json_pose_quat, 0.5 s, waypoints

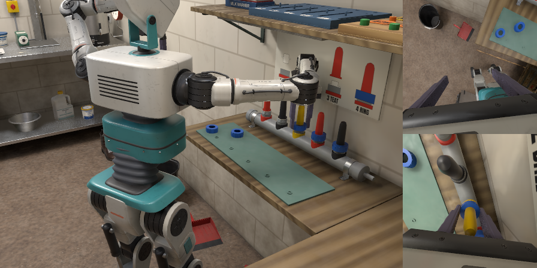R 529 -399 103, 0 0 -100, 59 -81 0, 53. L 328 196 325, 0 0 -100, 0 -100 0, 128. Base. Camera -879 -827 718, 76 49 -42, 54 -84 -1
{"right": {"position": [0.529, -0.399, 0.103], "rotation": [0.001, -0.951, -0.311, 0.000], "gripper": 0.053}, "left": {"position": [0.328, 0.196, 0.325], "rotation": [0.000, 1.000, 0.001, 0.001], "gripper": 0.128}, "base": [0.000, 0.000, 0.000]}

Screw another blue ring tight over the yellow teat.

{"right": {"position": [0.530, -0.400, 0.103], "rotation": [0.001, -0.961, 0.276, 0.001], "gripper": 0.046}, "left": {"rotation": [0.000, 1.000, 0.001, 0.000]}}
